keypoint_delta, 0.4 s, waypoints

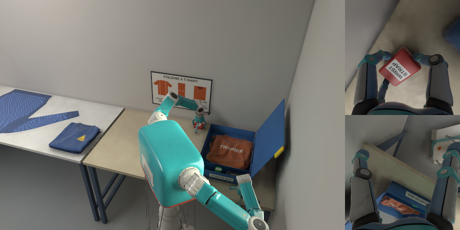R 414 1331 1058, 22 93 30, -82 1 58, 126, tips 0 -84 117, 97 0 108, 0 91 112, -97 0 108. L 219 1431 1868, 8 98 18, 91 0 -41, 74, tips 0 36 122, 40 0 123, 0 -51 124, -96 0 108. Base. Camera 1456, 0 58 82, 100 1 0

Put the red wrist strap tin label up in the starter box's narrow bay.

R500500500t500499500i502500499m500500500r498500499 L500485499486499506513499493t500482494i500500500m500523498r500500500 B500500500
